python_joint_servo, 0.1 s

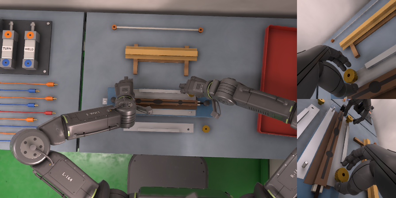R joints 117 36 -126 114 108 -29 -8, 457 -40 69, 0 -1 -100, 30 95 -1, 35, tips 13 15 105, 20 63 106, 5 63 105, -8 34 55, -18 32 50. L joints 129 48 -136 134 57 -63 100, 455 186 71, -1 0 -100, -99 -13 1, 36, tips 12 -15 104, 20 -63 105, 5 -63 105, -9 -34 55, -18 -33 50. Torso joints 600. Base. Camera 300 108 1240, 11 1 -99, 3 -100 0
right.servo_j([2.049, 0.630, -2.194, 1.992, 1.892, -0.500, -0.134])
right.gripper.move(0.035)
right.move_thumb(0.013, 0.015, 0.105)
right.move_index(0.020, 0.063, 0.106)
right.move_middle(0.005, 0.063, 0.105)
right.move_ring(-0.008, 0.034, 0.055)
right.move_little(-0.018, 0.032, 0.050)
left.servo_j([2.248, 0.843, -2.379, 2.339, 0.997, -1.099, 1.748])
left.gripper.move(0.036)
left.move_thumb(0.012, -0.015, 0.104)
left.move_index(0.020, -0.063, 0.105)
left.move_middle(0.005, -0.063, 0.105)
left.move_ring(-0.009, -0.034, 0.055)
left.move_little(-0.018, -0.033, 0.050)
torso.move(0.600)
base.move(0.000, 0.000, 0.000)

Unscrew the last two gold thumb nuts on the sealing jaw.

right.servo_j([2.191, 0.552, -2.335, 2.118, 1.326, -0.435, 0.796])
right.move_index(0.020, 0.064, 0.106)
right.move_ring(-0.008, 0.033, 0.056)
right.move_little(-0.018, 0.032, 0.051)
left.servo_j([2.189, 1.031, -2.316, 2.317, 1.016, -0.903, 1.245])
